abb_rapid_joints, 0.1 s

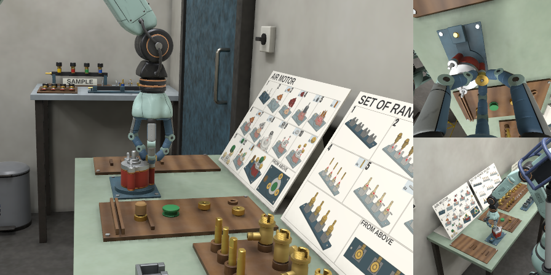R joints -4 18 119 -1 35 45, 401 28 74, 0 0 -100, 76 -65 0, 19, tips 0 -18 146, 16 7 146, -14 10 146. Torso joints 277. Base. Camera 225 -1052 364, 27 94 -22, 96 -26 4
MoveAbsJ [-3.8,17.8,119.1,-0.8,35.3,45.2], vmax, fine, tool0;
g_MoveTo 18.9;
Set_thumb [0.0,-17.8,145.9];
Set_index [15.7,7.5,145.6];
Set_middle [-14.1,9.7,145.9];
Set_torso [276.6];
Set_base [0.0,0.0,0.0];

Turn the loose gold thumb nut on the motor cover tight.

MoveAbsJ [-4.0,17.7,119.2,-0.8,35.2,57.8], vmax, fine, tool0;
g_MoveTo 4.2;
Set_thumb [0.0,5.2,132.9];
Set_index [-11.3,-6.5,126.6];
Set_middle [11.9,-8.3,125.9];
Set_base [-0.1,0.1,0.0];
